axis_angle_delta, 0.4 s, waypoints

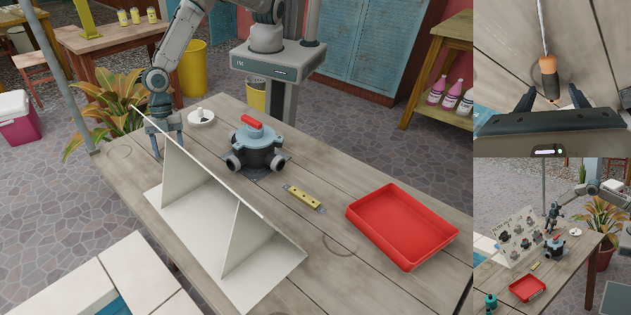R 746 34 19, 24 24 -94, -69 72 1, 65. Camera 1201 613 581, -63 -44 -65, -55 83 -3

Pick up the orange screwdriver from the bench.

position: 0.0 0.0 0.0; gripper: 0.0
